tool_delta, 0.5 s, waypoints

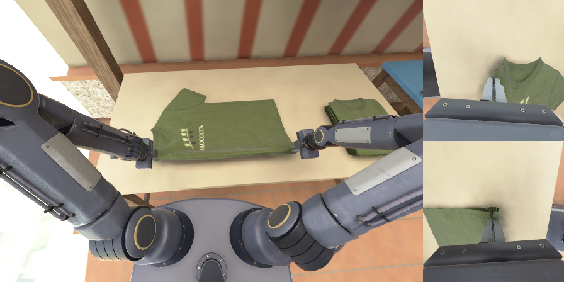R 372 664 362, -3 95 31, 6 31 -95, 3. L -256 665 319, -2 95 31, -5 -31 95, 4. Base. Camera 732, 0 86 52, 100 0 0

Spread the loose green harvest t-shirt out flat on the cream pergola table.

R500546516504500500497 L500455516495500500496
